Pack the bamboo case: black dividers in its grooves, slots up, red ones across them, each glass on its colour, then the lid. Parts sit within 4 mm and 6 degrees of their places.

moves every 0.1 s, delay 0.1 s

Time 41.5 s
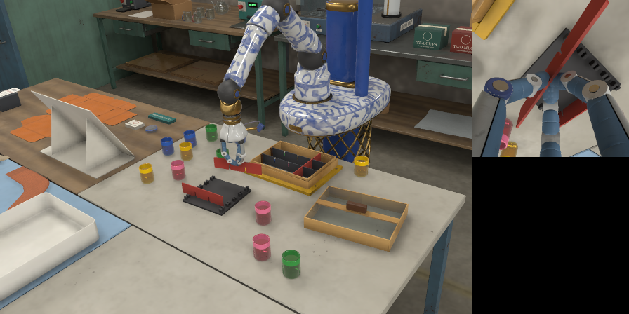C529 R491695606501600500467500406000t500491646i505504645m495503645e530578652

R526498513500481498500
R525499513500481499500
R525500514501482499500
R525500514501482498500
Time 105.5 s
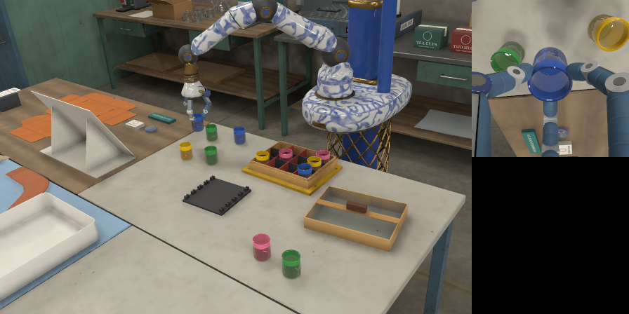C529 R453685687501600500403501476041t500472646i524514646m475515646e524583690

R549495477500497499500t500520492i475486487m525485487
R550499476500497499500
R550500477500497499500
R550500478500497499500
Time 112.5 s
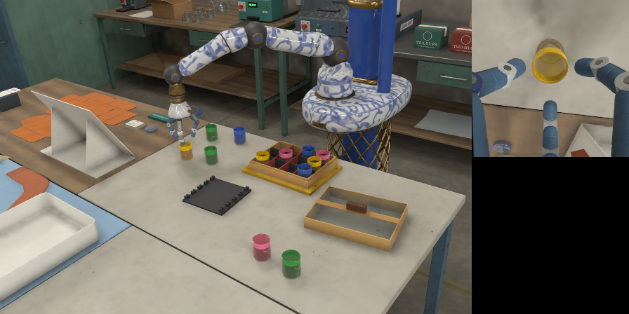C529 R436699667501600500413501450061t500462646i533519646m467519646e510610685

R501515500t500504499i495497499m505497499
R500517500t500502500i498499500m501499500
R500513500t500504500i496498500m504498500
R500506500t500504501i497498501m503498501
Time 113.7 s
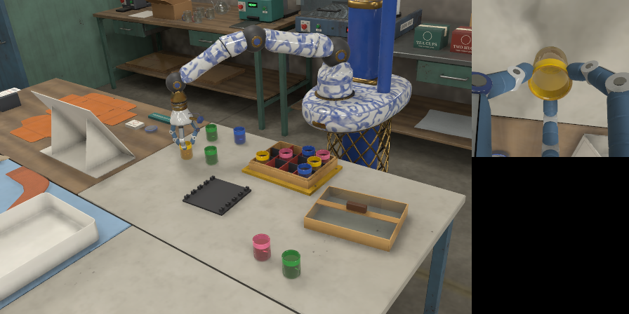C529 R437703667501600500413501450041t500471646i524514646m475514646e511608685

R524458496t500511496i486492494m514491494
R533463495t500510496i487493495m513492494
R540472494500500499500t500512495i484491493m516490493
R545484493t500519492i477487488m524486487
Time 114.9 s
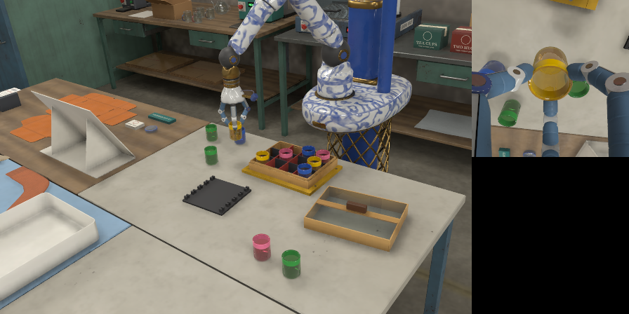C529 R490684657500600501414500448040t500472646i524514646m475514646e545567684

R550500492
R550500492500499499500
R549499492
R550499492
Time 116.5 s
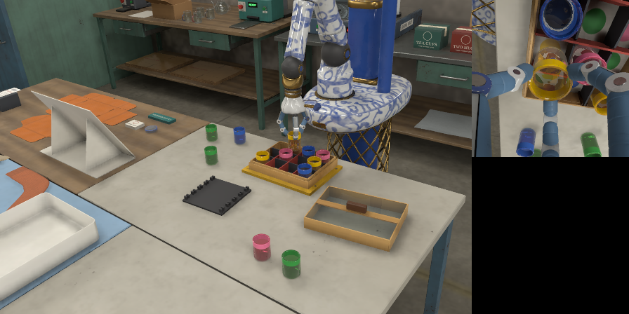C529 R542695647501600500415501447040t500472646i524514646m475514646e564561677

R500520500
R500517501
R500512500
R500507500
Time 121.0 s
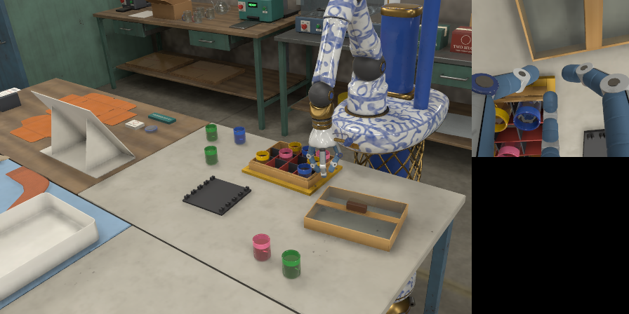C529 R558695577504600492404501471027t500479646i519511646m482510647e582566623

R486500451494515499500t500503500i498499500m502499500
R485500452493515500500t500504500i495497499m505497499
R484500452493515500500t500509497i489494495m511494495
R482500452494515500500t500498501i503502501m497502501
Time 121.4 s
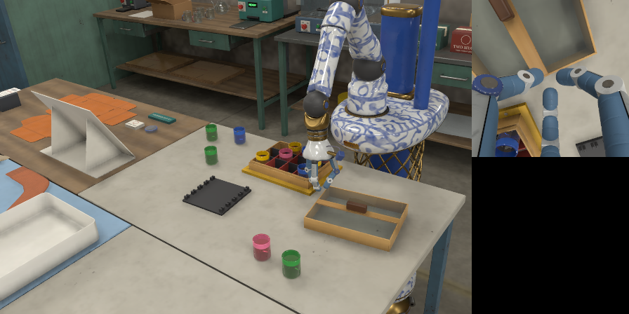C529 R549695553502598482400501497010t500485644i511506643m490506643e578575612

R481500453494515500500t500504499i496498499m504498499
R481500453493515501500t500495503i507504505m492505505
R480501454493515502500t500497502m495503503
R478501454494515502500
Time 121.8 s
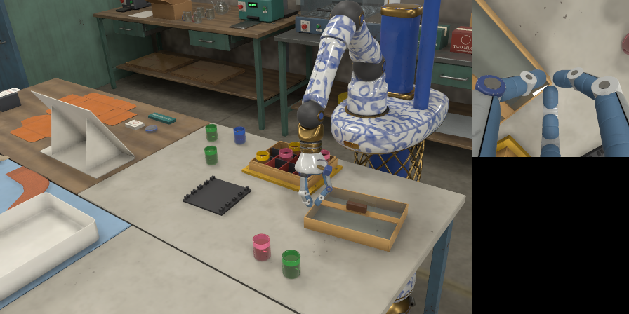C529 R540695532496596474402501520015t500484646i513508646m487508646e577584601

R476501455494515502500
R475502455494516503500
R475503456494516503500
R475505457494515503500
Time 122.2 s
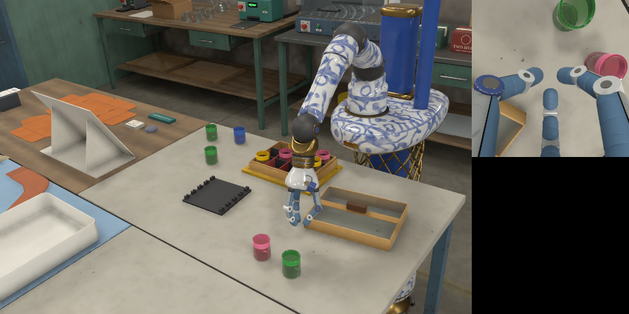C529 R528696512486594469410501543019t500482647i515509647m485509646e578599591

R475506461494514504500
R479506469495511504500
R485505478496508503500
R492503489
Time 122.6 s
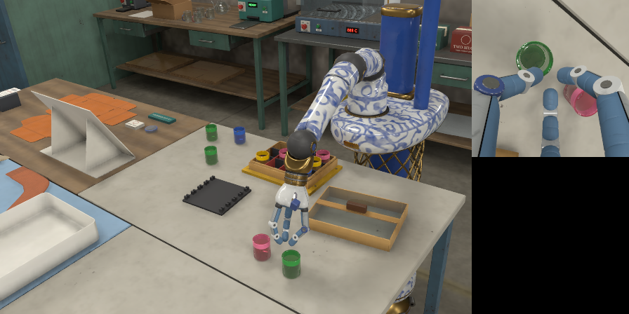C529 R518699498477592467418500557019t500482647i515509647m485509646e576618584

R497501497499502501500
hold
hold
hold
hold
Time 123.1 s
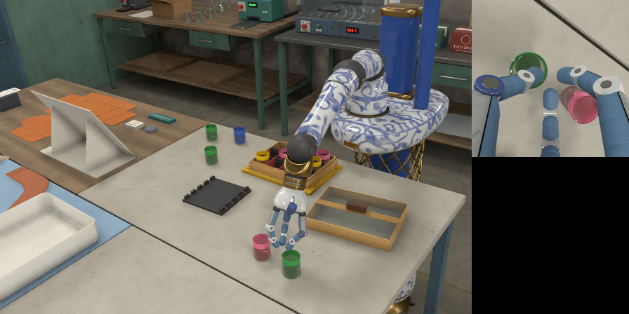C529 R518699497475591467419500559019t500482647i515509647m485509646e576619584

R500504501499499500500
R500507502
R500507502
R500507501t500503500i497498500m502499500
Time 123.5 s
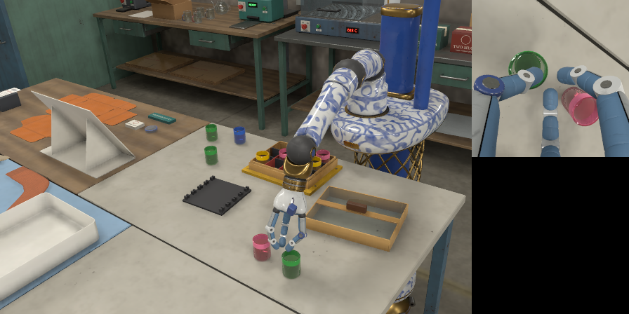C529 R518701498476591466419500558019t500482647i515509647m485509646e576619584

R500512500t500505500i495497500m504498500
R500516500t500505500
R500513500t500505500i495497500m504497500
R500507500t500505500i495497500m504497500
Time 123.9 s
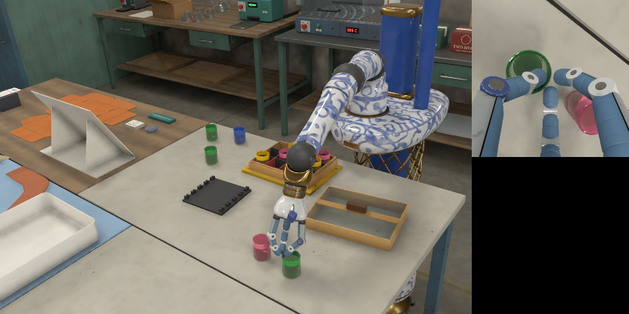C529 R518707498476591466419500558009t500488647i510506647m488507647e575622583

R500502500t500505500i495497500m504497500
Rt500500499i499499499m505497500
Rt500503498i495497497m503498498
Rt500508495i489493493m508495494
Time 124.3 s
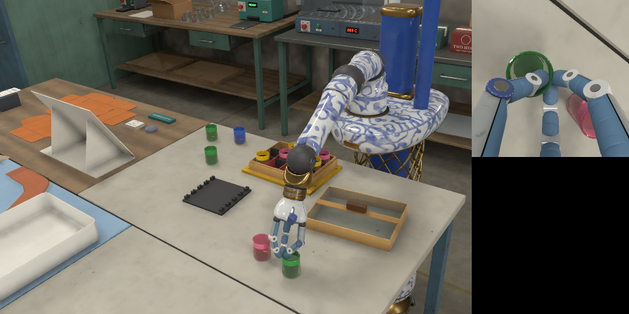C529 R518708498476591466419500558005t500489647i508505647m492505647e575623583

Rt500513494i484490490m512492491
Rt500514493i484489489m513492491
Rm512492492
Ri486489490
R500498500
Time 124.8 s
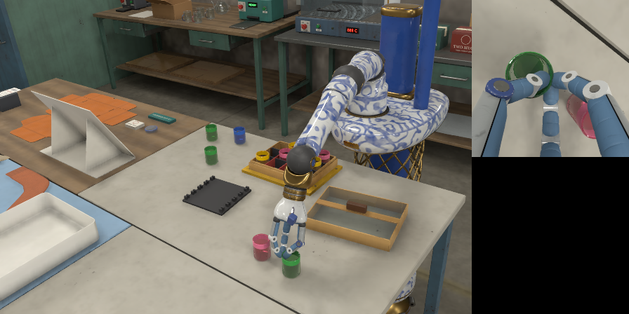C529 R518708498476591466419500558000t500491646i506505646m494504645e575623583

R500486500
R500472501
R500464501i485490489m511491492
R500462502
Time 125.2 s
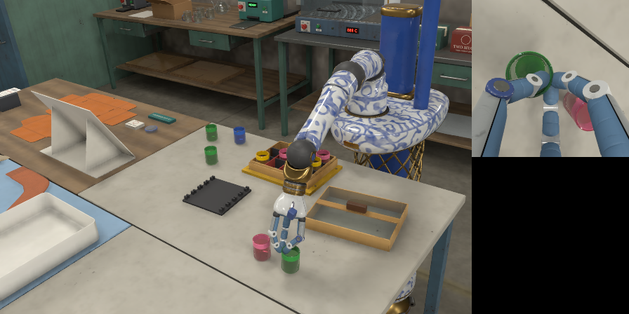C529 R518702498476591466419500558000t500491646i506505646m494504645e576619584

R501462509500497500500
R503463520500492499500
R504472534500488499500
R506484545500484499500
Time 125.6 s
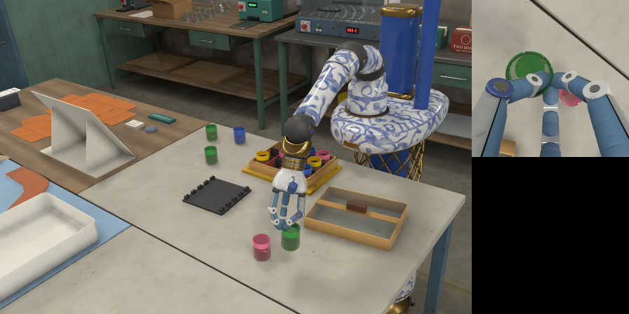C529 R519684504479591463414501551000t500491646i505505646m494504645e577598592

R508493550501482499500
R508498551501482499500
R508500551501482498500
R507500552501482498500
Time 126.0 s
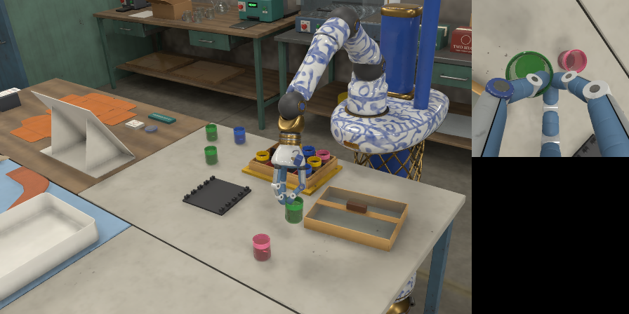C529 R524681526490591459404501527000t500491646i505505646m493504645e572581609

R507500552501482499500
R507500552501483499500m510490492
R506500552501483498500
R506500552501484498500
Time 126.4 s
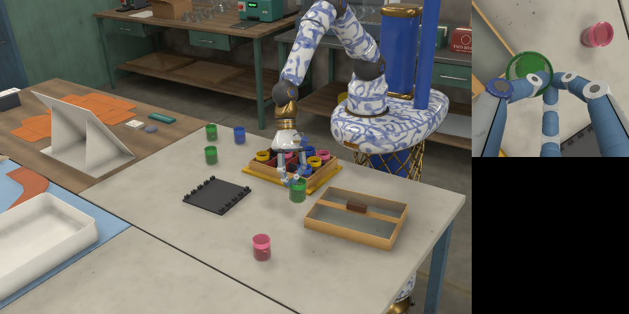C529 R528681549501591459400502501000t500491646i505505646m493504645e567572626

R506500552501484499500
R506501552501484499500
R505501552501484498500
R504500552501484498500
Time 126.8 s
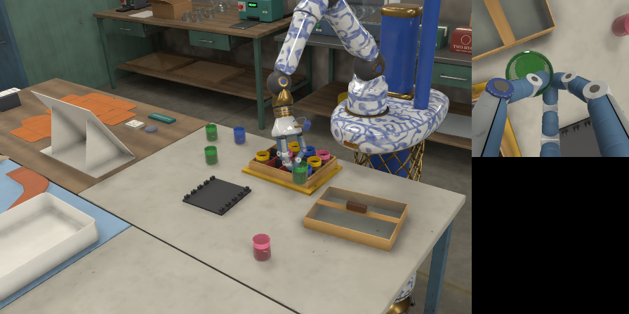C529 R532681569511591460402502480000t500491646i505505646m493504645e566568637

R504500552501485499500
R504500552501485499500
R504500553502485499500
R503500553502485499500e502496522
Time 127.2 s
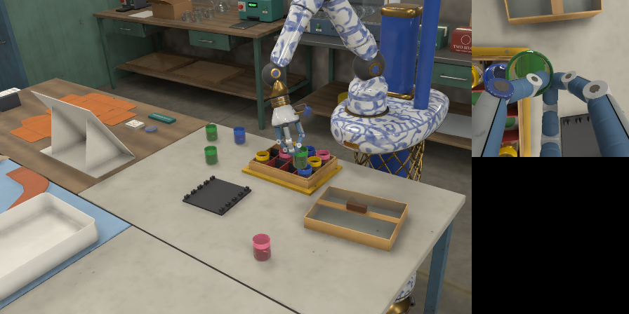C529 R536681594521591465411504455000t500491646i505505646m493504645e568564651

R503502552501485499500
R502505550501486499500
R501515541501489499500
R500524530501492500500t501514493m509490493
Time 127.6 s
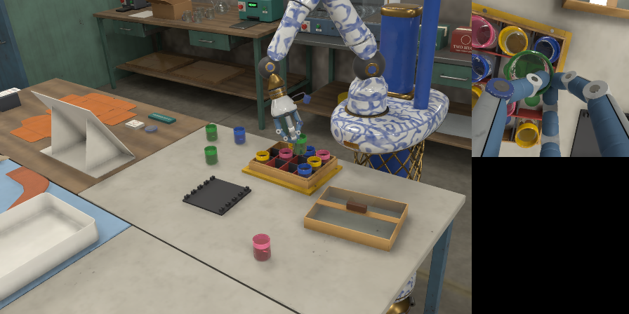C529 R538682616529591471422504437000t500491646i505505646m493504645e567564659

R499526516
R499523505501499500500
R500513501
R500504500
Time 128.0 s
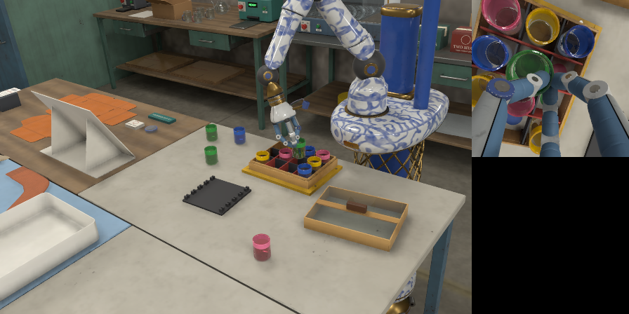C529 R539693622531591473426505433000t500491647i505505646m493504645e560568660

hold
hold
R500504499499500500500
R501508499498500500500
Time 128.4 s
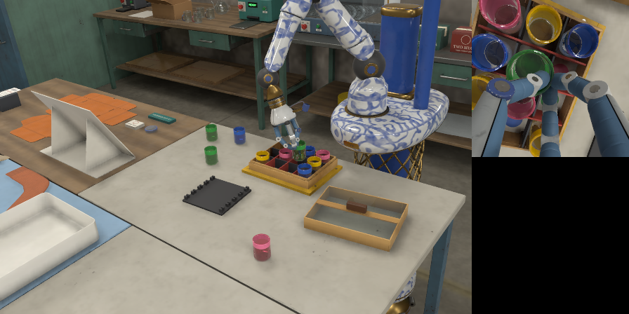C529 R539693622530591473426505433000t500491647i505505646m493504645e560568660

R501508500498500500500t501514492i486488489
R500508500
R500513500
R500518500
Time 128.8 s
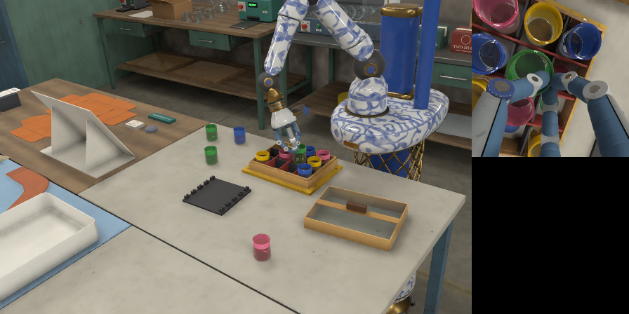C529 R539698622530591471426503433000t500491647i505505646m493503645e556572661

R500517500
R500512500
R500507500
R500504500t501511494i490490492m507493495
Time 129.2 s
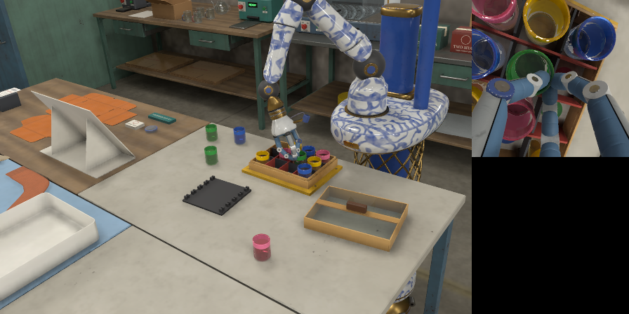C529 R539704622530591471426503433000t500491647i505505646m493503645e552575661

Rt500504499i496497498m502498499
Rt500499500i501500500m499500500
R500499500t500499500i501501500m499501500
Rt500498499i502501499m499501499
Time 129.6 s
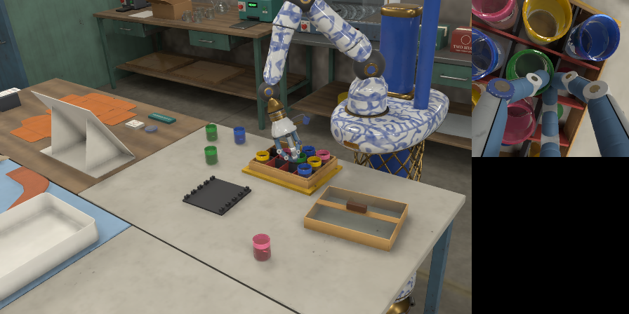C529 R539705622530591471426503433003t500489647i506506647m492504646e551576661

Rt500498499m498501499
Rt500496500i503501500m496502500
Rt500497500m497501500
Ri504501501m498501501
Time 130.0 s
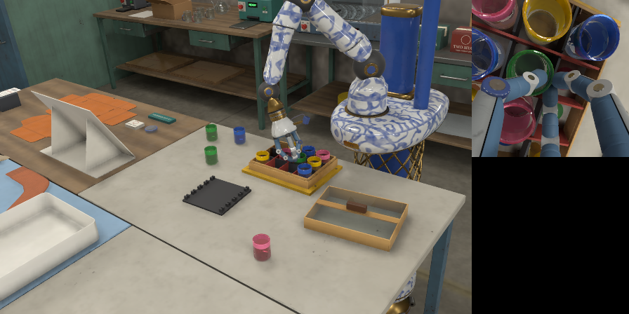C529 R539705622530591471426503433009t500486647i508507646m489506645e551576661

hold
Ri503501500m499501501
Ri502500500
hold
R500498500
R500487500
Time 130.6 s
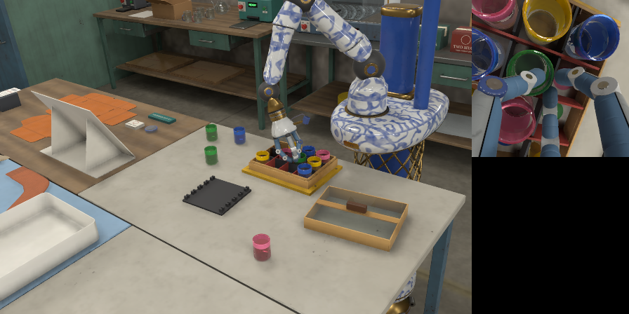C529 R539705622530591471426503433013t500485647i512507646m487507646e551576661

R498475501t500497500i503502500m497502500
R490471502501503501500t500492500i508505500m492505500
R479473503502507502500t500487500i512507500m488507500
R466483506503510503500t500484500i515509500m485509500
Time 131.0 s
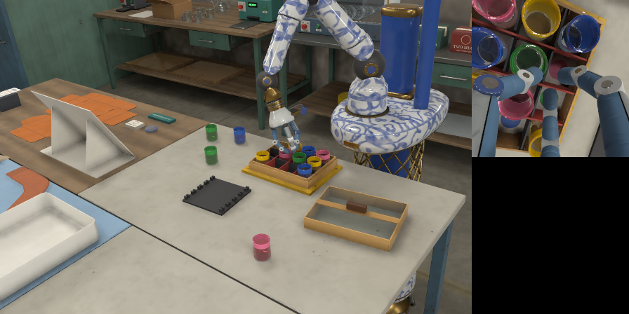C529 R536694623528592471424503436024t500480647i517510646m483510646e558570661

R456493509505513503500t500484500i515508500m485509500
R453498510505514504500
R453500511505514504500
R454500514506515504500
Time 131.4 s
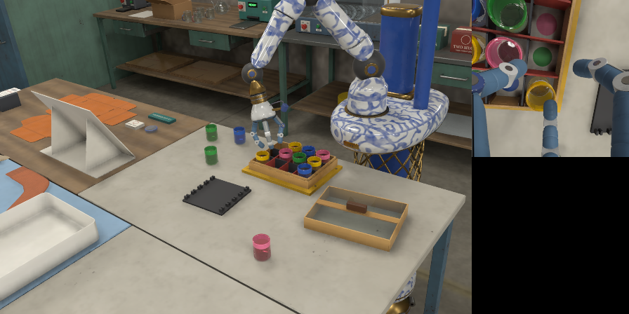C529 R514691628517595474411503454060t500462647i533519646m467519646e556572660

R453500515507515504500
R454500516507516504500
R455501517507516504500
R456502518507515503500
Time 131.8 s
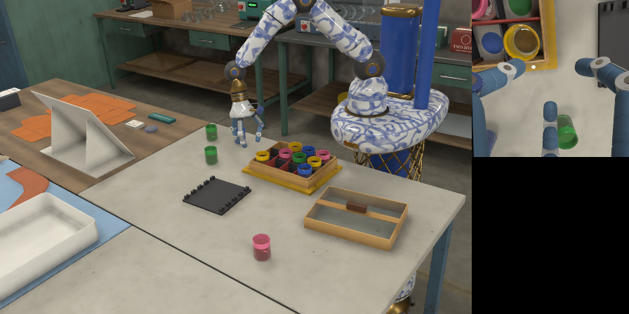C529 R493692636507598481403503477062t500461647i533519646m466520646e550577657

R457504519507515503500
R459507520507516502500
R460510521508516502500
R462512520508515502500
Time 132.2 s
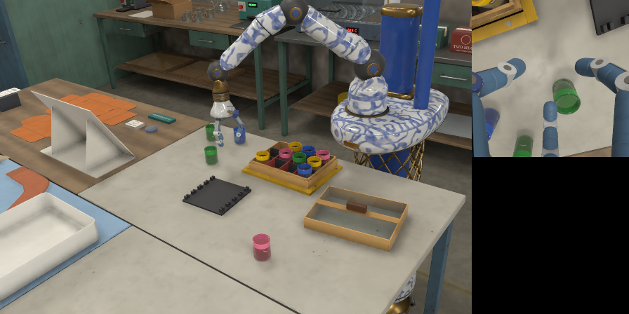C529 R475694646502600491400503501062t500461647i534519646m466520646e541587654

R466511519507515501500
R473509517506512501500
R481506512504508501500
R490503506502505501500
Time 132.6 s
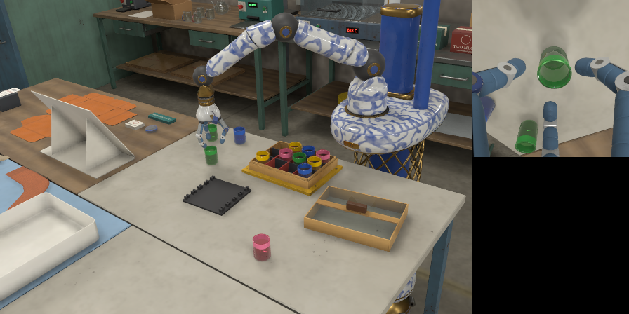C529 R463698654502600499402502519062t500461647i534519646m466520646e534599652

hold
hold
hold
R500507501
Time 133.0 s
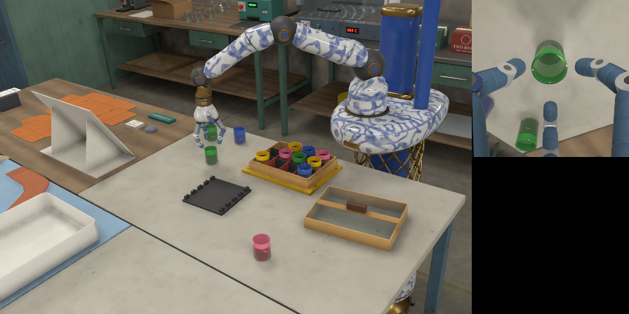C529 R462699654501600500402501521062t500461647i534519646m466520646e534599652

R501514501t500503500i498499500m502499500
R501517501i497498500m503498500
R500516500t500508498i490494498m510494498
R500512500t500504500i497498500m503498500
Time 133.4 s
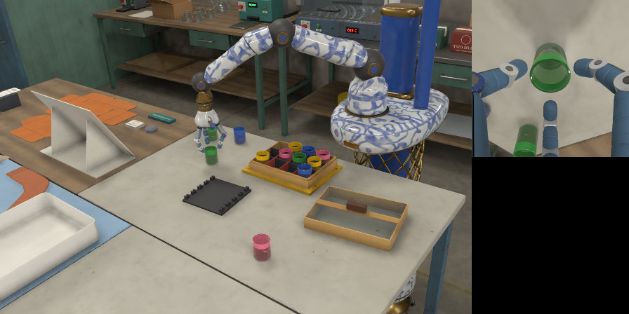C529 R462705655501600500402501521057t500464647i532518646m468518646e533602652

R500507500t500504501i497498501m503498501
Rt500503501i498499501m502499501
Rt500504500i496498500
Rt500504499i496498499m504498499
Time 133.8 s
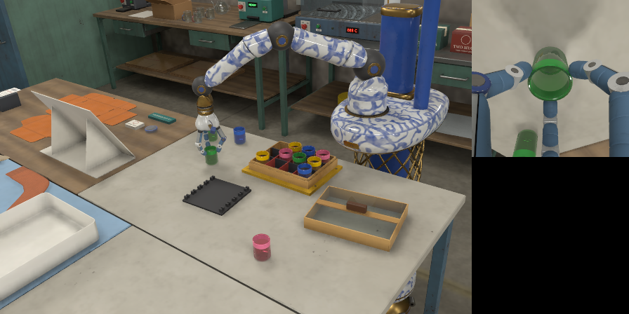C529 R462707655501600500402501521046t500470647i527515647m473515646e532604652

Rt500510497i488493496m512493496
R500497500t500515494i481489491m519489492
R502485499i482490492m517490493
R505470497t500512496i485492494m515492494
R512459494t500510497i486492495m514493495
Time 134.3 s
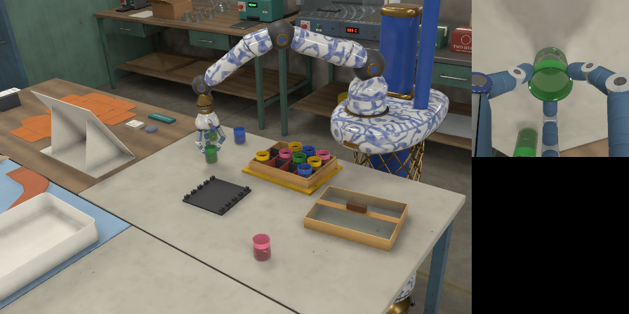C529 R463703655501600500402501521041t500472646i525514646m475514646e534599652

R519455491500502499500i487492495m513493495
R527459488500503499500t500509497i488493495m512493495
R535466484501503499500t500511496i485492494m515492494
R542478481501504499500t500518492i476487488m523487488
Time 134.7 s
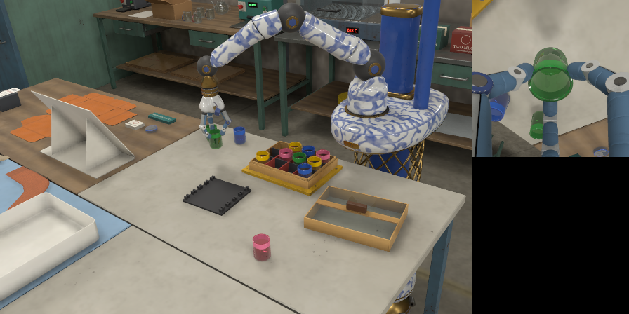C529 R470687650501600500403501523041t500472646i525514646m475514646e542586650

R546490479500504499500t500520491i474486486m525486486
R547497478500504499500i474485486
R548499478500504499500m525486487
R548499478500504499500
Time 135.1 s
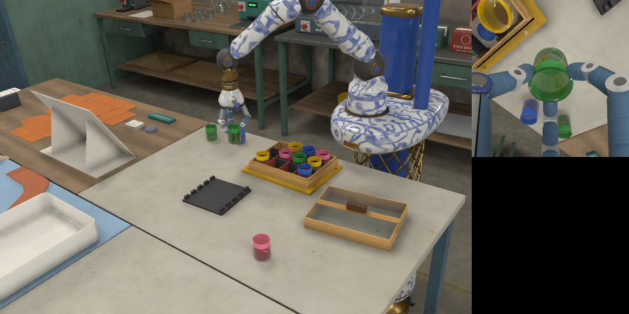C529 R489681641501600500404500529040t500473646i525514646m475514646e557573645

R548499478500505499500
R548501477500505499500
R546504478500504499500
R537514482500503499500
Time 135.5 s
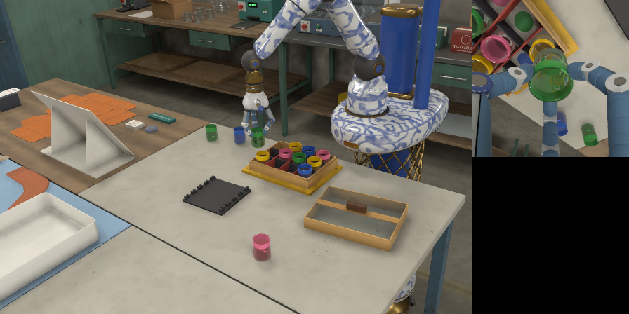C529 R513681629501600500407500536040t500473646i525514646m475514646e573563641

R526524487500502499500
R514527493
R505523498
R500513501
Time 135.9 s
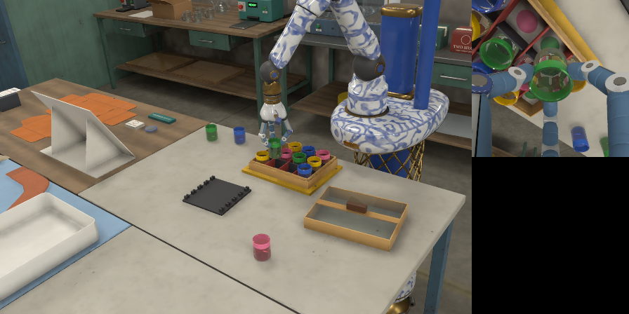C529 R523691624501600501408501538040t500473646i525514646m475514646e571565637

hold
hold
hold
R500507500499501500500
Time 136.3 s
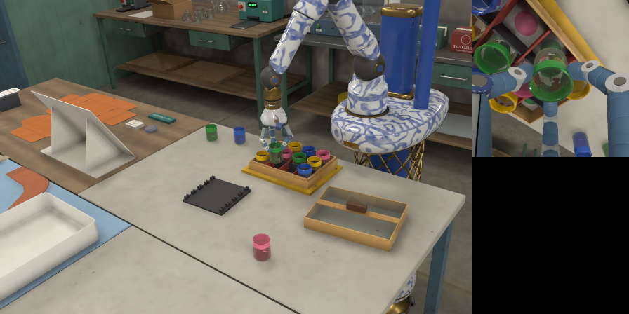C529 R523693624501600500408501538040t500473646i525514646m475514646e570566637

R501515500
R500520500
R500521500
R500517500500501501500i473486486
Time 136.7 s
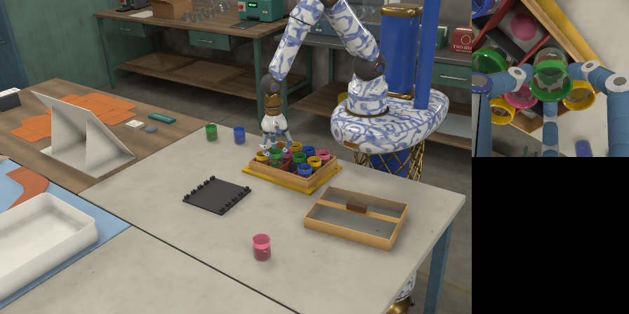C529 R523701624502600500408502539040t500473646i525514646m475514646e564570635

R500512500
R500507500
R500503500t500515494i479489490m520490491
R500501500t500505499i493496498m507496498
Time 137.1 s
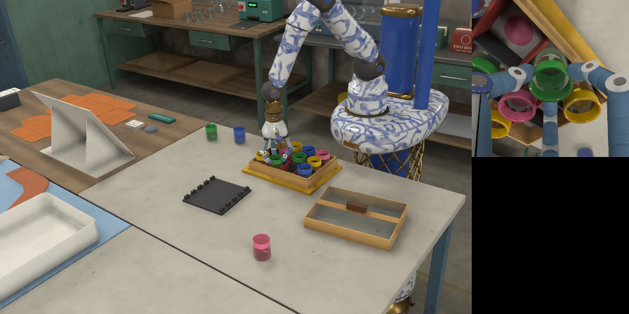C529 R523705624501600500408501540040t500473646i525514646m475514646e562572634

R500501500t500499500i501500500m499500500
Rt500499500m499500500
Rt500499500i501501500m499501500
Rt500498500i501501500m499501500
Rt500495500i504503500m496503500
Rt500494500i504503500m496503500
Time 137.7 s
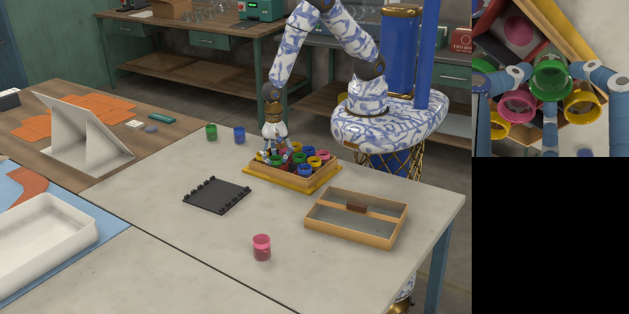C529 R523705624501600500408501540046t500470646i527515646m472516646e562572634

Rm497502500
R500499500
R500488499
R500475497t500501500i499499500m501499500
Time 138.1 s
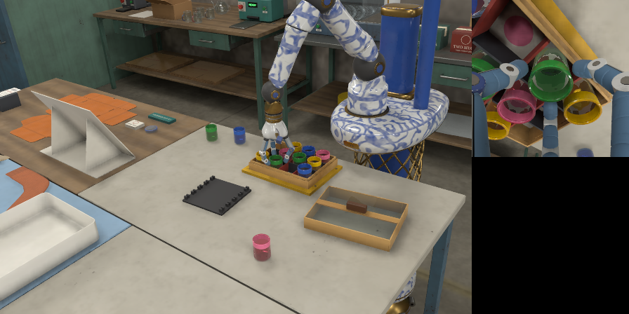C529 R523704624501600500408501540056t500464646i531518647m469518646e563571634

R498474483498500500500t500507500i494496500m506497500
R493482464496500501500t500511500i490494500m510494500
R491491452495500502500t500511500i490494500m510494500e500503492
R492497449494500502500t500512500i490494500m510494500e496507489
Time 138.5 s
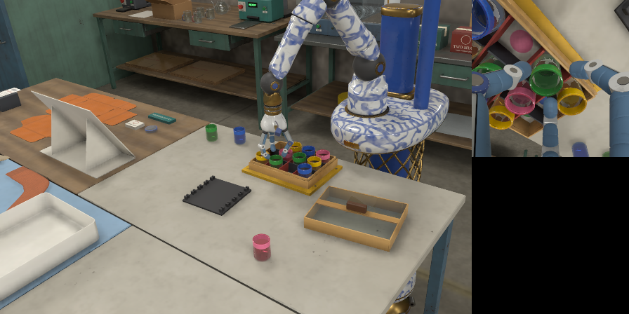C529 R521696616500600497408501540044t500470646i526515647m474515646e568568634

R491499449494500502500t500503499i495497498m504497498
R490500448494500503500t500501500i499499500m501500500
R491501448494500503500t500502500i497499500m503498500
R491500449494500502500t500508498i491495497m509495497
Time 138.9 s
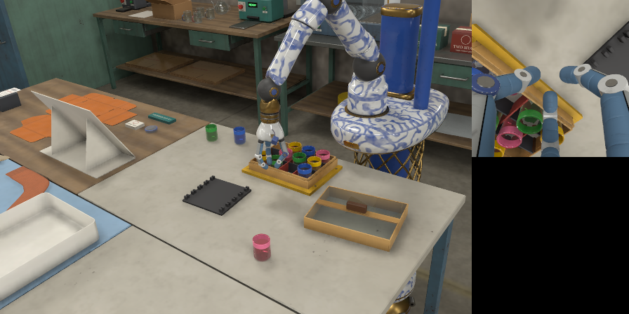C529 R515695590496599488408501540027t500478646i518510646m481511646e565574625

R491500448494500502500t500500501i500500501m500500501
R490500448493501503500t500500501i499500500m500500501
R490500449493501503500t500506498i492496497m507496497
R491501449494500503500t500501500i500499500m501500500
